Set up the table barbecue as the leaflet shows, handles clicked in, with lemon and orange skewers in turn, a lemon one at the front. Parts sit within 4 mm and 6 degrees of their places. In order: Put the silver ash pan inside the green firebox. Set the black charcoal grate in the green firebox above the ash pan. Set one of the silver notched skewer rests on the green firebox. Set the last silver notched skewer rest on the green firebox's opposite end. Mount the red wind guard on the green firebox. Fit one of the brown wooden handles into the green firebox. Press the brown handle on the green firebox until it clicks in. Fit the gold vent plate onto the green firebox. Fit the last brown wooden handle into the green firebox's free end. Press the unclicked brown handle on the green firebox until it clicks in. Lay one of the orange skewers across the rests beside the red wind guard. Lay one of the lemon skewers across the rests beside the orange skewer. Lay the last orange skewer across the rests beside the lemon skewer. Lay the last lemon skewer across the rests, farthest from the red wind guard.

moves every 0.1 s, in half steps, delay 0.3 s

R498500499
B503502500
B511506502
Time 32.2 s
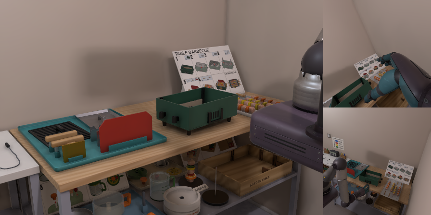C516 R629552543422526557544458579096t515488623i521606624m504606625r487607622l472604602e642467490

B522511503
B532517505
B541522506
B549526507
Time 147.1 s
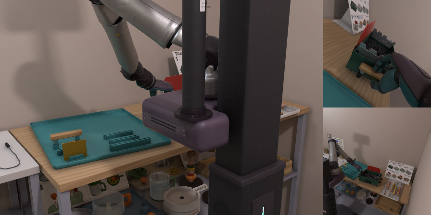C516 R498595590515596525575473560028t515525624i523568625m506569624r490540565l479539559e457486505

R498532499
R498532499i500501500
R500500500498500503500m499498504
Rm499498505
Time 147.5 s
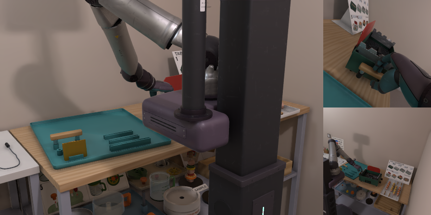C516 R498596590516595526575471560028t515525624i524568625m507569623r490540565l479539559e456487505

hold
hold
hold
hold
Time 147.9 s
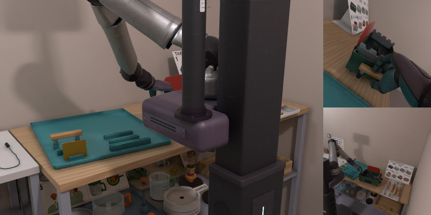C516 R498595590516595526575471560028t515525624i524569625m506568626r490540565l479539559e457486505

R503494499497498505500
R501478498
R498452496498500508500
R492428490498500508500m500501498l500500501e559422480
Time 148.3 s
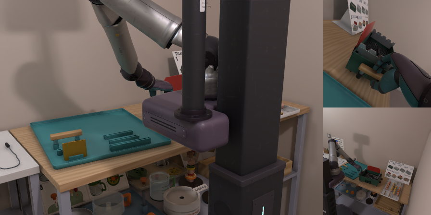C516 R498595590515595525575472560028t515525624i524569625m506568627r490540565l479539559e457485505

R491430488
R491446488498500503500m500501498
R495472492r500500501
R499488497499500502500
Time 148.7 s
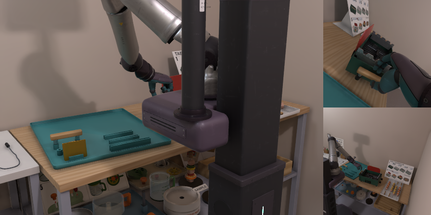C516 R497586589512596524576476561028t515525624i524569625m506568626r490540565l479539559e463477504

hold
hold
hold
hold
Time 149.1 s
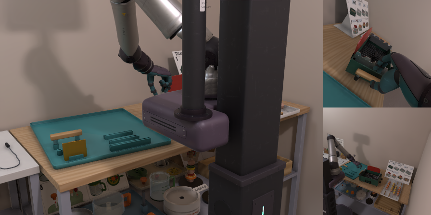C516 R496582588511597523576477561028t515525624i524569625m506568625r490540566l478539560e470470501

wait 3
Rt500499500i500502501m500499500
Rt500491502i499511503m499493496
Rt500478502i496524502m499479477
Rt500469499i494530498m500477461
Rt500472497i494524496m501488461
Ri495513496m501496474
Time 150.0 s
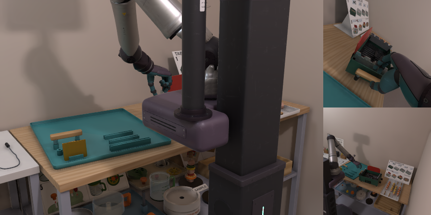C516 R496582588511597523576477561039t514515626i522581628m505558617r490540566l478539560e470470501

hold
Rm500499495
Rt501499500m500500498
hold
